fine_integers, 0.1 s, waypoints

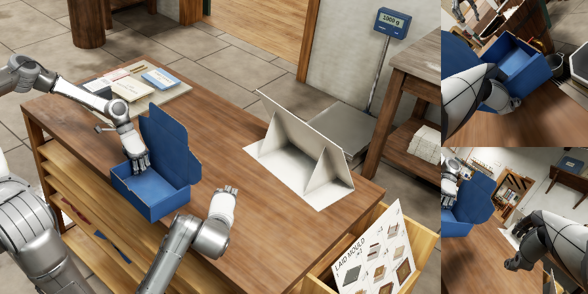R 565 -367 191, 47 29 -83, 71 44 55, 64, tips 12 11 134, 25 91 136, 6 91 136, -12 91 131. L 611 102 20, 7 0 -100, 13 99 1, 3, tips 17 -42 133, 26 -61 135, 6 -61 134, -12 -60 130. Base. Camera -150 -992 1189, 58 52 -63, 69 -72 5
56542,-36731,19116,13495,24112,7290,6406,1205,1073,13402,2467,9109,13552,604,9089,13561,-1159,9120,13096,61062,10222,2016,1982,30610,37,328,1723,-4171,13264,2571,-6137,13515,642,-6100,13438,-1161,-6023,13034,0,0,0

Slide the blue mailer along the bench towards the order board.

56885,-36282,19059,13500,24145,7226,6412,1182,1060,13399,2466,9037,13550,602,9105,13564,-1156,9136,13097,61275,10563,1640,1964,30640,11,0,1519,-7452,11571,2177,-4201,12720,564,-5169,13010,-1140,-5672,12927,5506,4255,20
